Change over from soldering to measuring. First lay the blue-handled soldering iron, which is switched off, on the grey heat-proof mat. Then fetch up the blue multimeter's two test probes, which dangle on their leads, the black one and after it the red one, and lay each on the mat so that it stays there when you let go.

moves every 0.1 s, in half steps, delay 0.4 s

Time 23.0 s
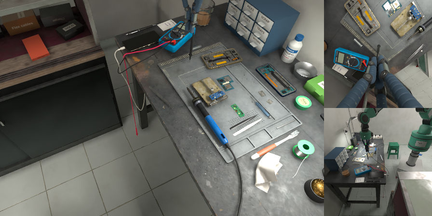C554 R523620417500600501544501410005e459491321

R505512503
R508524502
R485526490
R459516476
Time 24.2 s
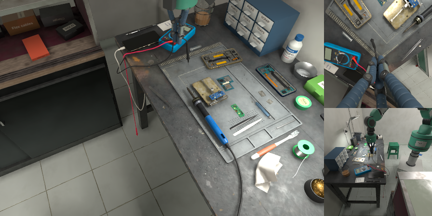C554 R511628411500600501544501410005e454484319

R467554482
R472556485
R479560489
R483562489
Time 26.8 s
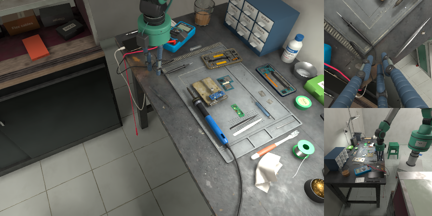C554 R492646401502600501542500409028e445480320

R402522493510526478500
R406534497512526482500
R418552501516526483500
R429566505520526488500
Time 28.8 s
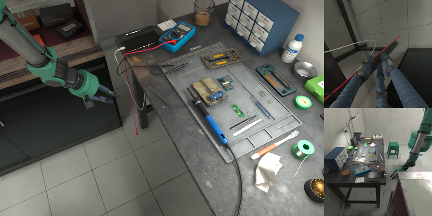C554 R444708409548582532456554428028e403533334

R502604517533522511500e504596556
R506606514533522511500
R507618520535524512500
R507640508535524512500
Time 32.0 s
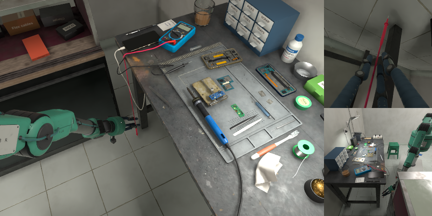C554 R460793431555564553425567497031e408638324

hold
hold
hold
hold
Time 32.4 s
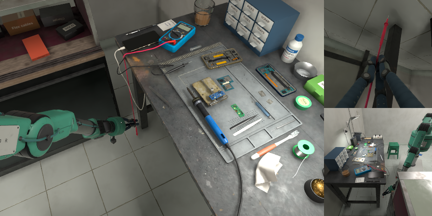C554 R460793431555564553425566498006e408638324

hold
hold
R490480493
R480462482498498499500
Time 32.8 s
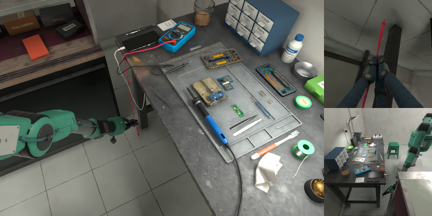C554 R460793431555564553425566498006e408638324

R475444475496498498500
R475442471494496499500e495392556
R475432471490494497500e499376581
R478420470485492494500
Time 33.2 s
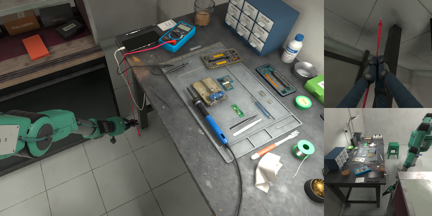C554 R459791430555564554425566497006e408632325

R480406469480488491500e497362569
R487400468475486491500
R494396469473484490500
R502392471473482488500
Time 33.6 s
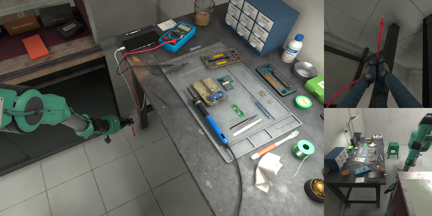C554 R453778424554565553427568491006e407609336

R507392474471480487500
R509392475468478487500
R511392476468478487500
R511396479469478490500
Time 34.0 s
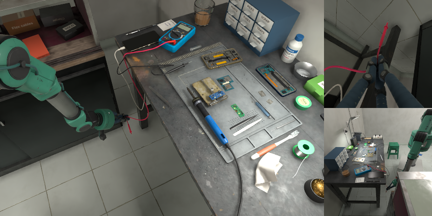C554 R451760418553570549432569474006e407587344

R510396478469478490500
R510398478469476490500
R511400479469476490500
R511402479468476492500
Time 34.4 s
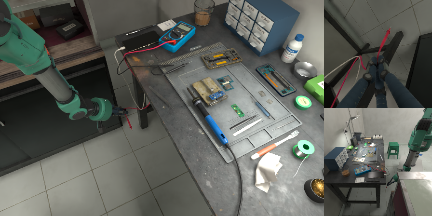C554 R453735413551575542446566447006e410554346

R510400478468476492500
R510400478469474495500
R510402478469474495500
R510402478470474497500
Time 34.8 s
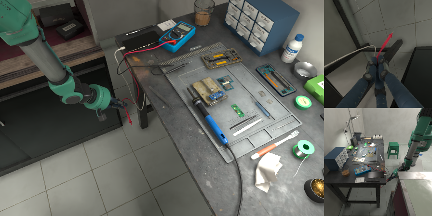C554 R454717409550579536459557429006e412536346

R510400478470474497500
R510398478470474500500
R510396478470472500500
R510396478471472503500
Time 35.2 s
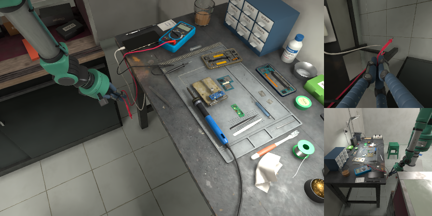C554 R456697404547584528477542412006e414514343

R510400478471474503500
R508400477473476504500
R508398477477476506500
R510394478477474508500
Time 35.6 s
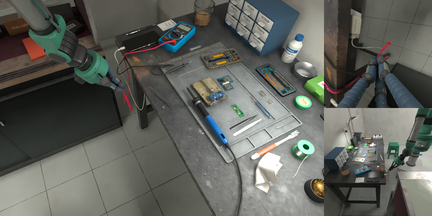C554 R458673399543589518498521402006e416488335

R511392476476474510500
R514390478477474513500
R524390481481476515500
R541398490483478516500
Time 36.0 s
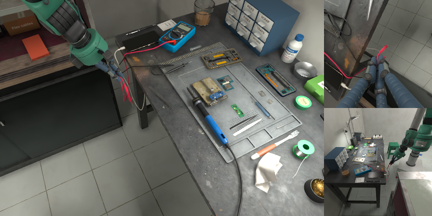C554 R459655395538592511513506401006e417475327

R562408499484478517500
R580428511489484517500
R596450520492490519500
R603476528495496518500
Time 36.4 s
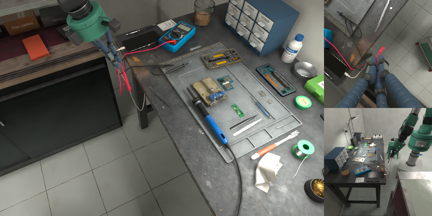C554 R463633391529596504532494405006e419460314

R607494533498500517500
R608502535500502513500
R607506537503500511500
R607510537504500509500
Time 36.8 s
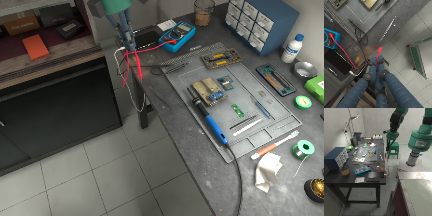C554 R478618392517599499543492410006e429457308

R607508537505500507500
R601508536504500505500
R591508533503500504500
R576506527
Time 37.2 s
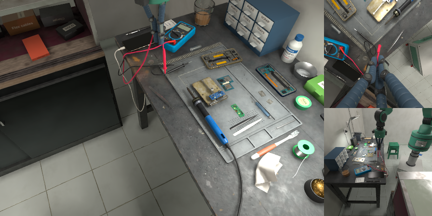C554 R503618400504600498544496410006e448472313

R555504520
R533502511
hold
R502500501
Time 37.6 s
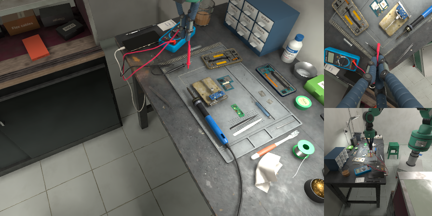C554 R523620408499600499544500410006e460485317

hold
hold
R500500500
hold
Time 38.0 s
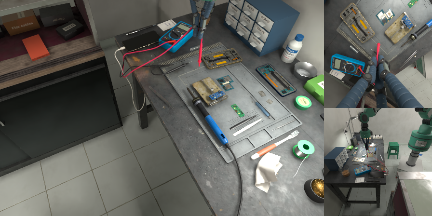C554 R529620410500600500544500410006e462488318

hold
hold
hold
hold
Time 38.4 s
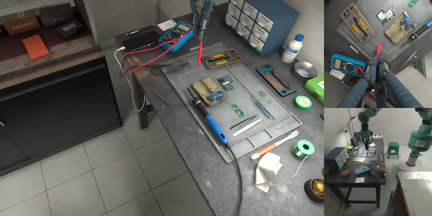C554 R529620410500600500544500410006e462488318

hold
hold
hold
R501502498e498508495
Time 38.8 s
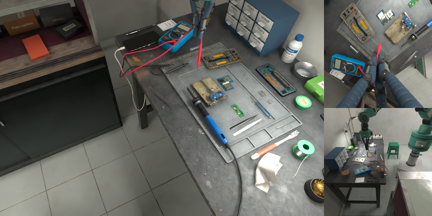C554 R529620410500600500544500410006e462488318

R503512495
R500524487
R483520477
R460516465
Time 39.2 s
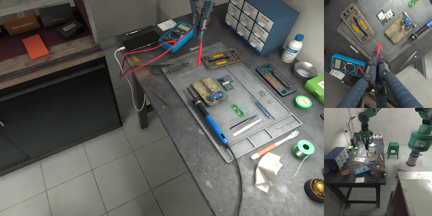C554 R529620410500600500544500410006e462489317

R448516461
R448518461
R448526461
R452528463
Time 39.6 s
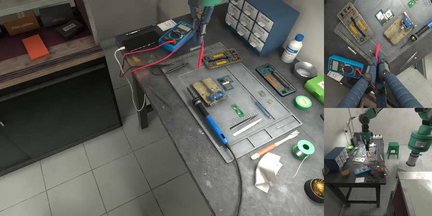C554 R527624406500600500544500410006e461486316

R456534463
R457540466
R460546469
R462548473
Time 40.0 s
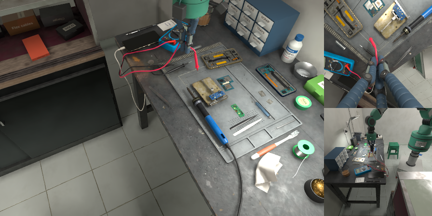C554 R516629398500600500544500410006e456479313

R468554476
R473558479
R480560482
R486562488
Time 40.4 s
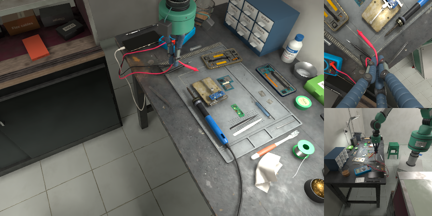C554 R508637391500600500544500410006e454478313

R490554493
R494542494
R496520498
R498506499
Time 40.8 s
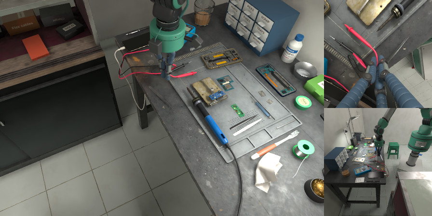C554 R502650387500600500544500410006e455482316

hold
hold
hold
hold
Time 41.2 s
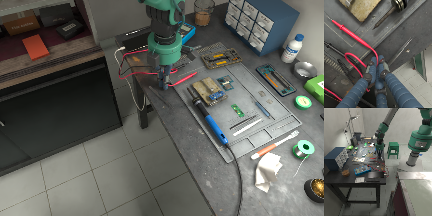C554 R501657386500600500544500410006e456485318

hold
hold
R500500500500500500522
hold
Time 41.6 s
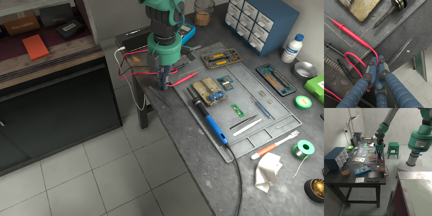C554 R501657386500600500544500410006e456485318

hold
hold
hold
hold
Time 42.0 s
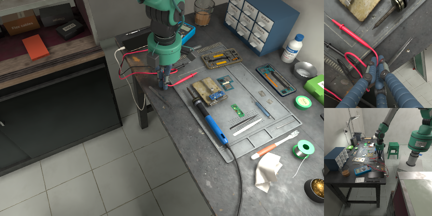C554 R501657386500600500544500410007e456486318

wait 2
R500478500
R500454500500500500506
R496424498
R489412494500500500533
R475404487
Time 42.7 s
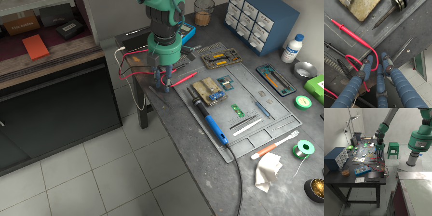C554 R501657386500600500544500410028e455485317

R459406478499500502536
R452418474
R452430474499500502528
R461450479
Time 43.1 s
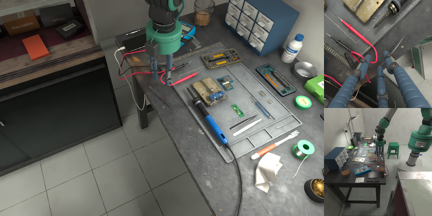C554 R500641386500600501544500410061e450473310

R474466486
R488484493
hold
hold
